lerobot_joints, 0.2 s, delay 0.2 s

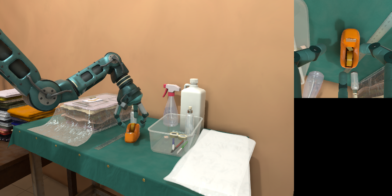R joints 11 29 86 -34 -95 -100, 578 -145 86, 27 5 -96, 7 99 8, 70, tips 0 -43 153, 37 22 153, -38 22 152. Torso joints 628. Camera -76 -643 351, 81 54 -21, 55 -83 0
{"j1.pos": 11.2, "j2.pos": 29.1, "j3.pos": 86.5, "j4.pos": -33.8, "j5.pos": -95.2, "j6.pos": -100.1, "grip.pos": 47, "thumb_x.pos": 0.0, "thumb_y.pos": -43.4, "thumb_z.pos": 152.6, "index_x.pos": 37.3, "index_y.pos": 21.6, "index_z.pos": 152.6, "middle_x.pos": -37.5, "middle_y.pos": 21.7, "middle_z.pos": 152.4, "t1.pos": 627.8}

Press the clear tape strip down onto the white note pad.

{"j1.pos": 8.2, "j2.pos": 24.0, "j3.pos": 94.1, "j4.pos": -29.2, "j5.pos": -87.9, "j6.pos": -122.6, "grip.pos": 48, "thumb_x.pos": 0.0, "thumb_y.pos": -43.5, "thumb_z.pos": 152.6, "index_x.pos": 37.3, "index_y.pos": 21.9, "index_z.pos": 152.5, "middle_x.pos": -37.9, "middle_y.pos": 21.7, "middle_z.pos": 152.3, "t1.pos": 627.8}
